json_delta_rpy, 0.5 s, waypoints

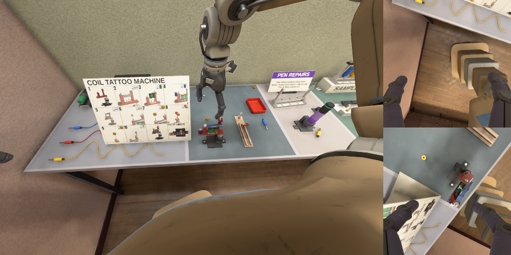R 371 -212 1030, -1 0 -100, -98 -18 1, 87, tips 0 -55 146, 0 48 147. L 283 299 1166, 0 0 -100, 0 -100 0, 126, tips 0 75 146, 0 -74 147. Base. Camera 89 -28 1357, 55 -23 -81, -38 -92 0

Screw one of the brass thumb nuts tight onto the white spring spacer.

{"right": {"position": {"x": 49.6, "y": -31.8, "z": -13.0}, "rotation": {"roll": -0.1, "pitch": -0.6, "yaw": 24.0}, "grip": 0.40, "thumb": {"thumb_x": 0.0, "thumb_y": 15.4, "thumb_z": 0.0}, "index": {"index_x": 0.0, "index_y": -22.4, "index_z": 0.0}}, "left": {"position": {"x": -0.1, "y": -0.4, "z": 0.1}, "rotation": {"roll": 0.1, "pitch": 0.0, "yaw": 0.0}}, "base": {"forward": 0.0, "left": 0.1, "turn_left": 0.0}}
